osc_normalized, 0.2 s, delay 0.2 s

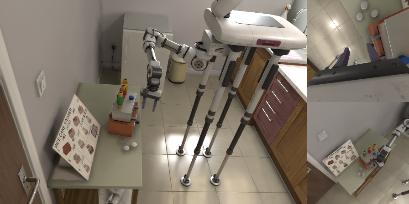R 575 295 215, 8 22 -97, 94 -33 0, 52. Base. Camera 715 1347 1113, -12 -77 -62, -99 6 12

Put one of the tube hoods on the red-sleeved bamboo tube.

[0.120, 0.200, -0.243, -0.098, 0.029, 0.068, 0.05, 0.000, 0.000, 0.000]
